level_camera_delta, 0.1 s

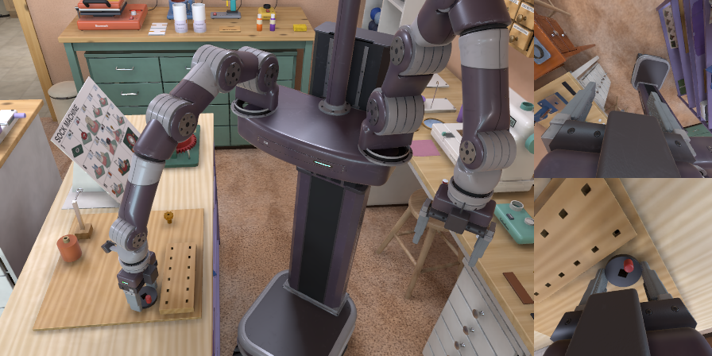R -289 894 644, 0 100 0, -32 0 -95, 62. L 359 584 544, 0 100 0, -85 0 53, 94. Base. Camera 1738, 2 62 79, 100 -3 0

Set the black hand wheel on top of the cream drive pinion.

R500496500500500500490 L500500500500500500500 B500500500
